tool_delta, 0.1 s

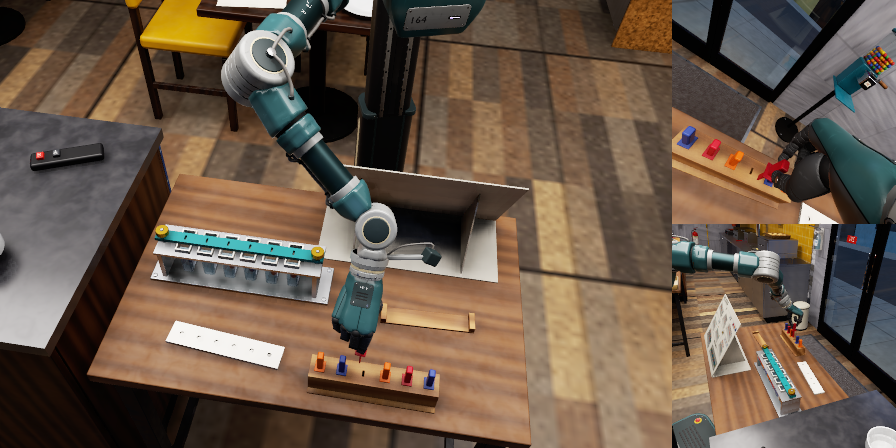R 84 946 549, 0 100 0, -25 0 -97, 2, tips 15 35 124, 15 61 125, 7 44 69, -10 40 60, -21 39 55. Base. Camera 1099, 3 75 66, 100 -4 0

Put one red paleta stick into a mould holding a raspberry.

R478475486501500536498t501511497i501491497m500500498r500500498l500500499 B500500500
